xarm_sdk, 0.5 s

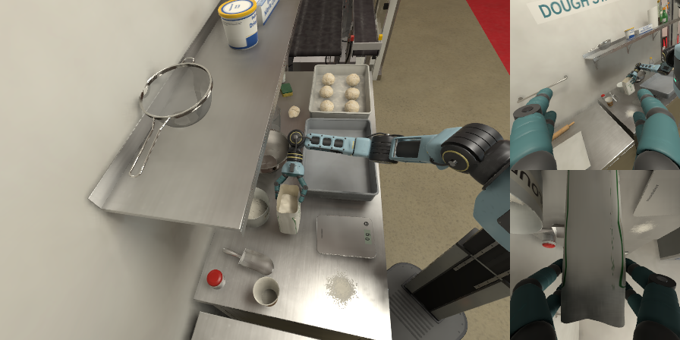R 383 -550 201, 62 59 -51, -69 73 0, 70, tips 19 -44 131, 19 42 131, -19 42 132, -19 -44 132. L 358 353 674, 37 -92 -12, -88 -30 -36, 112, tips 19 66 131, 19 -66 131, -19 -66 131, -19 66 131. Camera 668 -130 1050, -23 -57 -79, -83 54 -14
right.set_servo_cartesian([382.9, -550.2, 200.8, 179.9, 59.0, -136.6])
right.set_gripper_position(531)
right.move_thumb(18.8, -44.0, 130.9)
right.move_index(18.6, 41.9, 131.5)
right.move_middle(-18.6, 42.3, 131.5)
right.move_ring(-18.6, -43.8, 131.6)
left.set_servo_cartesian([357.7, 352.5, 674.4, -108.6, -67.9, -141.1])
left.set_gripper_position(850)
left.move_thumb(18.6, 66.1, 131.0)
left.move_index(18.6, -66.2, 131.0)
left.move_middle(-18.6, -66.2, 131.0)
left.move_ring(-18.6, 66.2, 131.0)

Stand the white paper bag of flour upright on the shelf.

right.set_servo_cartesian([381.6, -550.5, 217.9, 180.1, 59.8, -136.3])
right.set_gripper_position(421)
right.move_thumb(18.5, -22.6, 128.8)
right.move_index(18.6, 8.5, 125.1)
right.move_middle(-18.6, 8.9, 125.1)
right.move_ring(-18.6, -10.9, 126.2)
left.set_servo_cartesian([357.3, 353.3, 674.0, -108.2, -67.9, -141.4])
